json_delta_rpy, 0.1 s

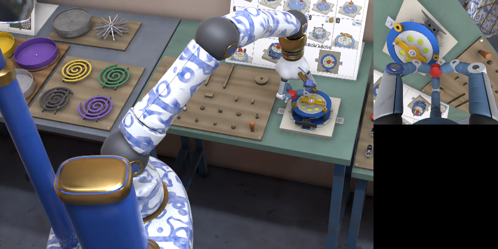R 434 -408 76, 0 0 -100, 10 99 0, 21, tips 0 -19 132, 16 9 132, -16 9 132. Base. Camera -878 -301 1317, 69 11 -71, 5 -99 -10

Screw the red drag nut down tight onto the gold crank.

{"arm": {"position": {"x": -1.5, "y": -15.3, "z": 0.1}, "rotation": {"roll": 0.0, "pitch": 0.2, "yaw": 8.0}, "grip": 0.04}}
